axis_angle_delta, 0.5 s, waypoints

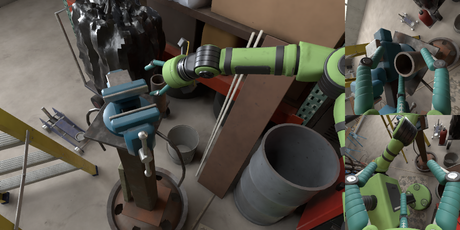R 285 -19 1528, 9 83 -54, 100 -8 4, 102. L 591 555 1227, 49 54 -69, 41 -84 -37, 79. Camera 42 576 1764, 60 -8 -79, -12 -99 1

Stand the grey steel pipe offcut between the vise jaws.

right position: 0.0 -0.1 0.0
left position: 0.8 0.8 -1.0; rotation: 0.36 -0.89 -0.28 0.2
